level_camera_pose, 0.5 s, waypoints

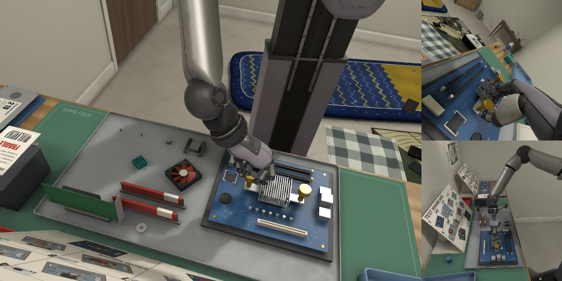R 108 490 375, 0 100 0, 96 0 -28, 17, tips 12 25 104, 20 54 105, 4 55 105, -8 34 51. Base. Camera 1361, 4 73 69, 100 -6 0
R527622344500600500596500472017t500500500i500500500m500500500r500500500 B500500500

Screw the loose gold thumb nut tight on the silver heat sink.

R527622344500600500509500400002t503524490i498488496m500488495r500501497
